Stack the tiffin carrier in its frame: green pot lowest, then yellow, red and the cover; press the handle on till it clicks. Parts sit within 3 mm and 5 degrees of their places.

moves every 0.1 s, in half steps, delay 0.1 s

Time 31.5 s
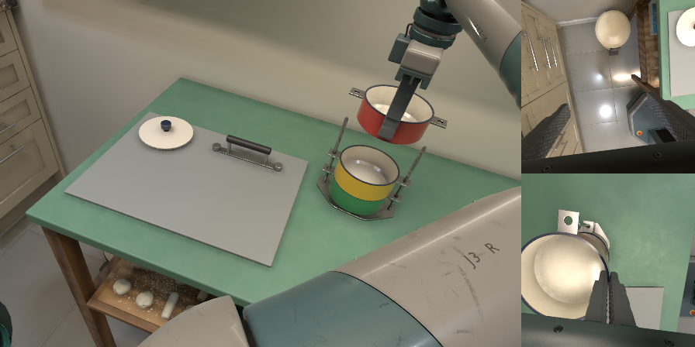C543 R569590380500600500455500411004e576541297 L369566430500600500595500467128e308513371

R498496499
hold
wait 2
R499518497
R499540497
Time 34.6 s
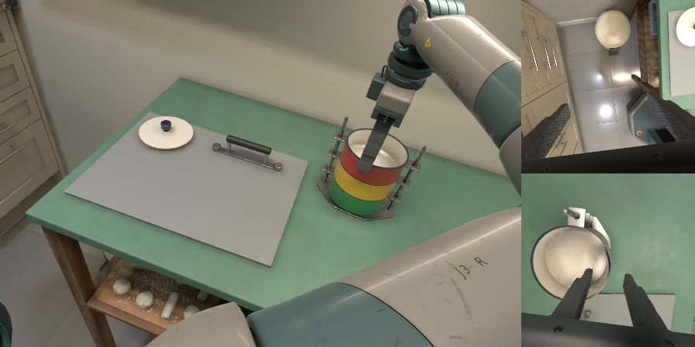C543 R565605382499600501455501411051e577548298 L369566430500600500595500467128e308513371

R362508565506494513500e460504577
R359524566505494515500e459514576
R357532565507496516500e456520577
R359534566507496516500e451522577
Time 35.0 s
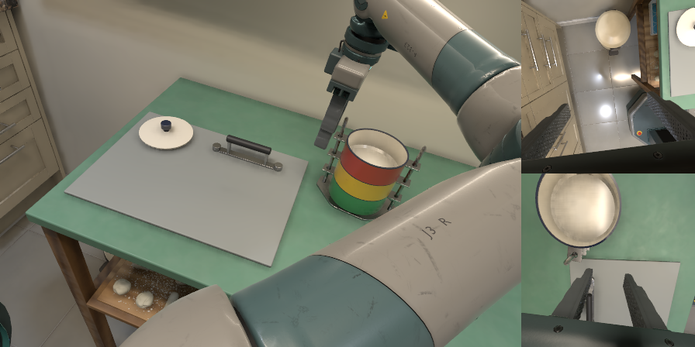C543 R543604393492600503458499409051e571547309 L369566430500600499595500467128e308513371

R359536566507496516500
R359536566507494516500
R359536566507494514500
R359536566507494514500
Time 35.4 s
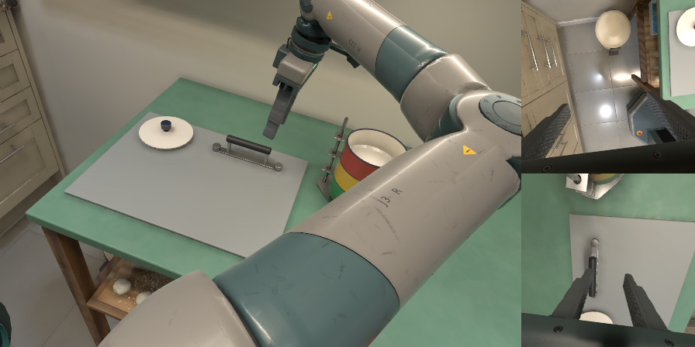C543 R519610405483598506461499408051e562551322 L369566430500600500595500467128e308513371

R360536564507494514500
R360536564507496516500
R360538564508496516500
R362538565509496515500e417536568
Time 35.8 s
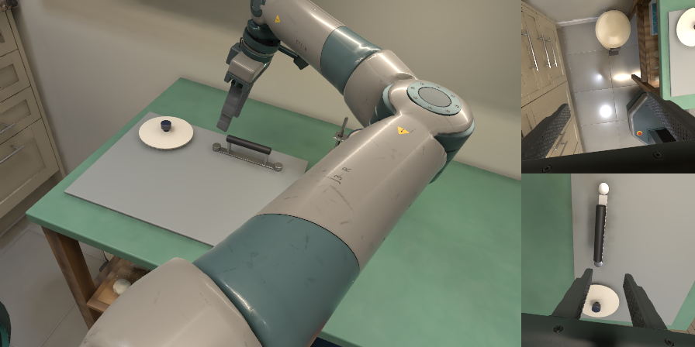C543 R495617417475597508464499407051e550557335 L369566430500600500595500467128e308513371

R370538560508496512500e415530561
R383538554506496511500
R410536541505496509500
R436532530506498507500
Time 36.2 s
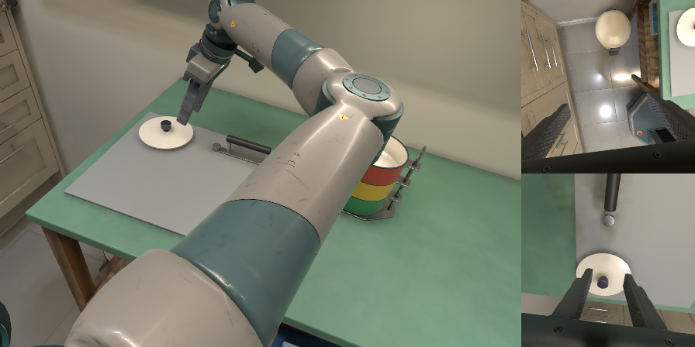C543 R474623427469594511466499406051e536562346 L369566430500600500595500467128e308514371

R465518516
hold
R498500499
hold
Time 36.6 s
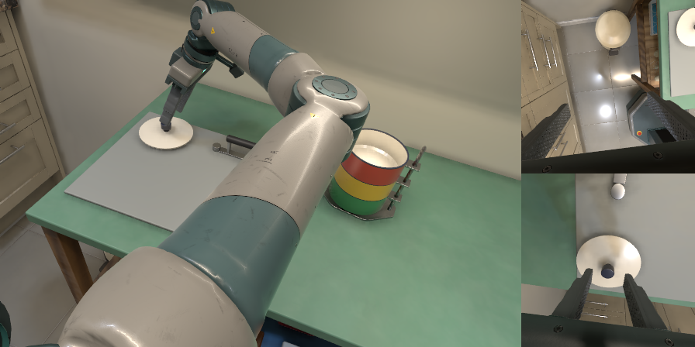C543 R463628432465593512467500406051e530565350 L369566430500600500595500467128e309514371

hold
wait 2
R503498497
hold
hold
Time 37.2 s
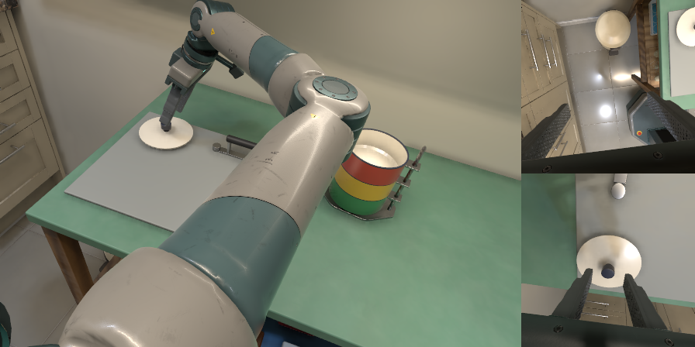C543 R463628432465593513467500406051e530566350 L369566430500600499595500467128e308514371

R501498496
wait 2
R494518500
R486540503499500502500
R481554503
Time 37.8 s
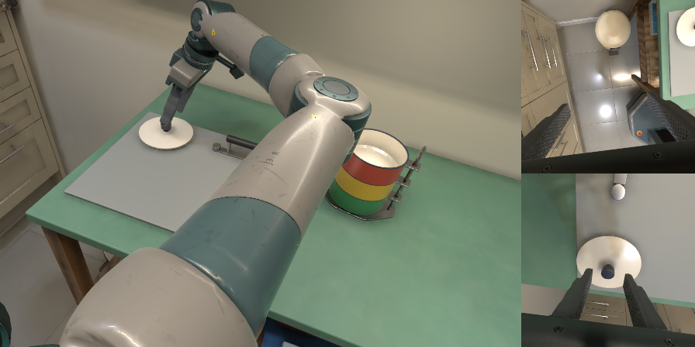C543 R464629432465593513467501406051e530566350 L369566430500600500595500467128e308514371

R481550503
R488532502
R494514500
hold
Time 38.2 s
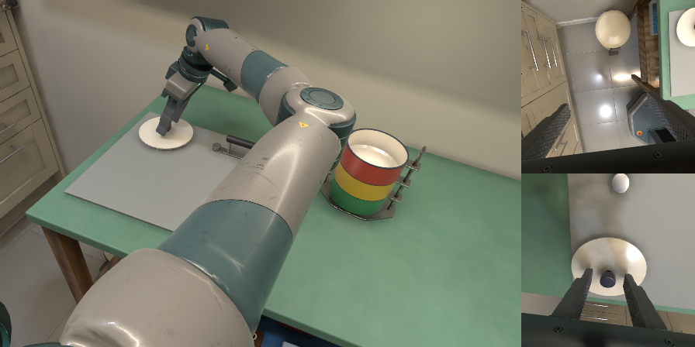C543 R460637433464593512467500406051e527571351 L369567430500600499595500467128e308514371

R501500496500498500500
hold
hold
hold
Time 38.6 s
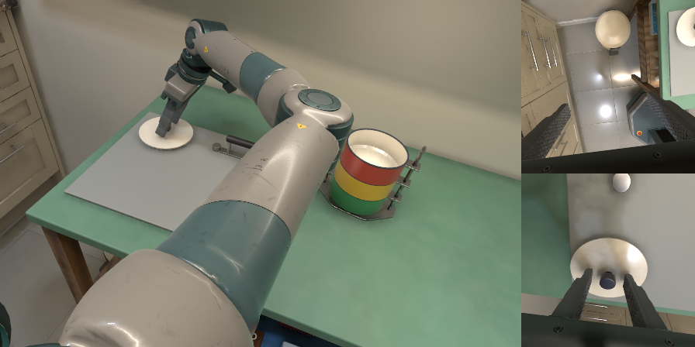C543 R460638433464593512468500405051e527571351 L369566430500600500595500467128e308514371

R501498496500500500460
R501496496500500500460
R501498496500500500460
hold
R501498498500500500460
R501498498500500500475
